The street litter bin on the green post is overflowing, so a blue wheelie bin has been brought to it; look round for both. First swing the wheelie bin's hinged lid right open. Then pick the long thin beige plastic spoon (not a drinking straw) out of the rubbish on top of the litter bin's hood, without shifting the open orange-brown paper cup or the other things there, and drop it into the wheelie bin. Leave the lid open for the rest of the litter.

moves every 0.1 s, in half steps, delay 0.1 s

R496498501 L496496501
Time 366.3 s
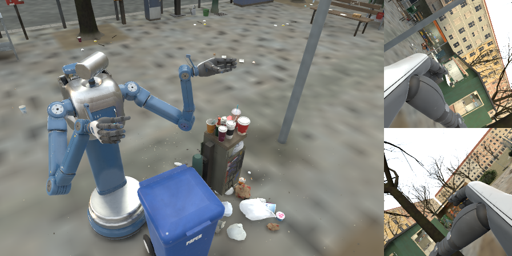C537 R424680510598484511505467406136t521485675i530648677m506649678r482650673l460647646e311796506 L561657630583484446446505416136t521515675i530352677m506351678r482350673l460353646e497780653

Rt510505502i500505498m500501500
Rt552537501i502521490m500513498r500506498l500501499
Rt581580481i505540476m500532493r498517494l496506496 L494498501
Rt568614452i507547466m500548483r495541479l491514490
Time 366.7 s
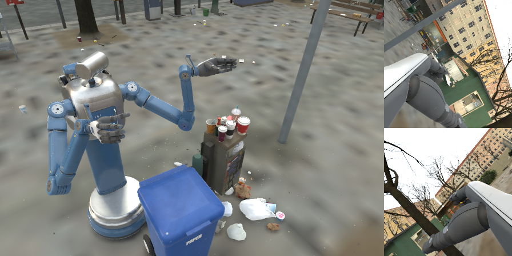C537 R424680510598485511505467406122t578523675i532667669m505666676r482658670l460646646e312796506 L561657630583484446446505416136t521515675i530352677m506351678r482350673l460353646e497780653

Rt511619434i506533473m501549472r494540477l485526478
Rt472583450m501526482r495532476l487523479
Rt473536480i501507492m500515486r498513488l492513487
Rt488509496i500502497m500505495l497505494
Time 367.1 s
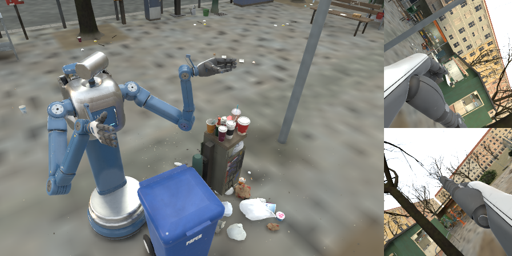C537 R424680510598484511505467406039t585643609i537696647m506712650r475702642l445670627e312796506 L561657630583484446446505416136t521515675i530352677m506351678r482350673l460353646e497780653

Rt501499501i498478511m500487509r501493505l499500499
Rt503497502i497444513m500449523r503467519l502488508
Rt502496503i496429500m501422514r504437517l506460513
Rt502496503i498449488m501430496r504430504l509439504
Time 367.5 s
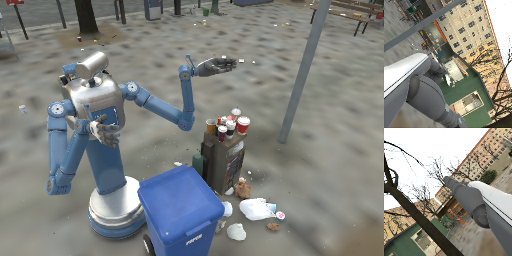C537 R424680510598485511505467406000t586641611i533638660m506660670r478664661l448651639e311796506 L561657630583484446446505416136t521515675i530352677m506351678r482350673l460353646e497780653

Rt506495503m500461489r503451491l507450494
Rt505496501i500493496m500486494r501477492l503475492
Rm500495498r500491495
Rt501499500r500496497l501495496
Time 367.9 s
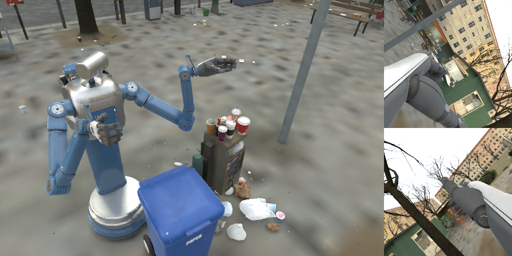C537 R424680510598485511505467406000t591636613i533615649m507620659r481614652l454601633e311796506 L561657630583484446446505416136t521515675i530352677m506351678r482350673l460353646e497780653

Rm500499499
Li501500500m501500500r500515502l500503502
Li503500500m502500500r501559491l502531509
Li503500500m503500500r502583458l509576494
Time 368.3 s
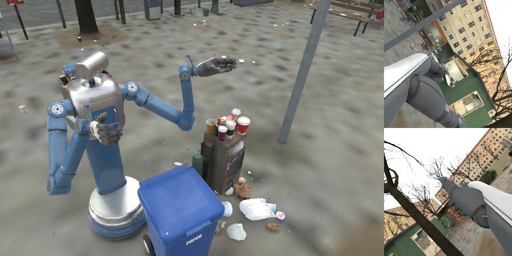C537 R424680510598485511505467406000t592636613i533614649m507619658r481612650l455597629e311796506 L561657630583484446446505416136t521515675i531352677m507351678r482376674l461364651e497780653

Lr503568425l510585454
Lr502529437l506551436
Ll501513453
Ll500498483
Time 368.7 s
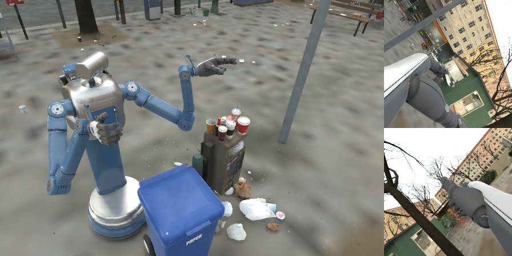C537 R424680510598485511505467406000t592636613i533614649m507619658r481612650l455597629e311796506 L561657630583484446446505416136t521516675i533352677m509351678r485443597l469446593e497780653

Lr501500497l501500495
Ll501500497
Ll501500497
L494494503
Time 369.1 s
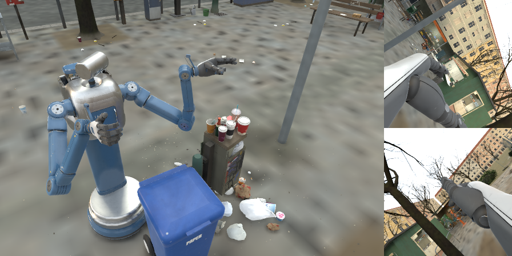C537 R424680510598485511505467406000t592636613i533614649m507619658r481612650l455597629e311796506 L561657630583484446446505416136t521516675i533352677m509351678r486443594l470446587e497780653

L494492503502500498500l500499498e502502512
L494492503e505500520
L494492503501500496500e503502522
L495490505501502496500e503500524
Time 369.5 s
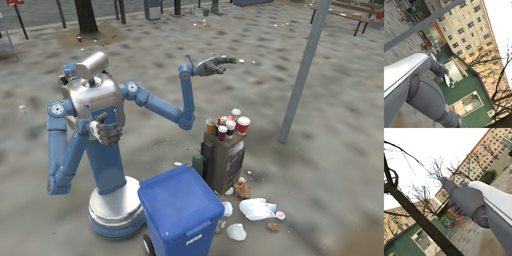C537 R424680510598485511505467406000t592636613i533614649m507619658r481612650l455597629e312796506 L560656631582484446446507416136t521516675i533352677m509351678r486443594l470445585e497780656

L494488503501502496500e506496527
L494486503503502495500e507496533
L492486503503502495500e507496537
L492486503503502495500e508494541
